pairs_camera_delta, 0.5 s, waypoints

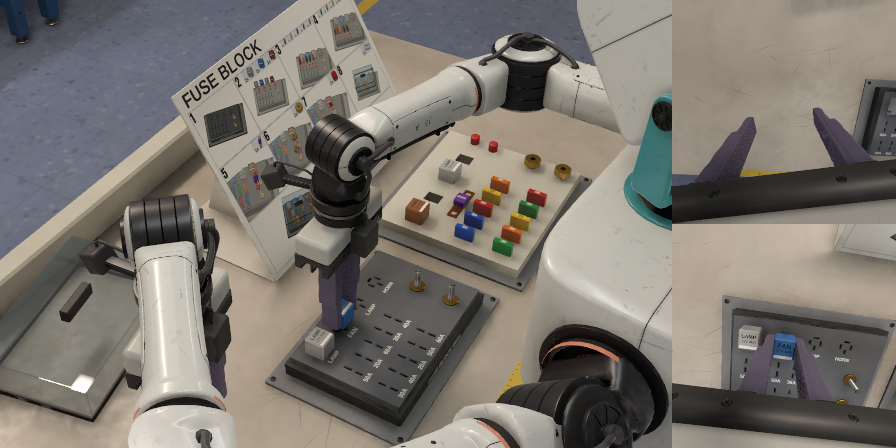R 4 110 1246, 0 75 66, 52 -56 65, 27. L -144 201 992, 1 75 66, 33 -63 70, 80. Base. Camera 953, 0 -75 -66

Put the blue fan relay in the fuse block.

R: position x=-1 y=+15 z=+14 rotation rx=+0.1 ry=+0.0 rz=+0.0 grip=-27 | base forward=+0 left=+0 turn_left=+0.0
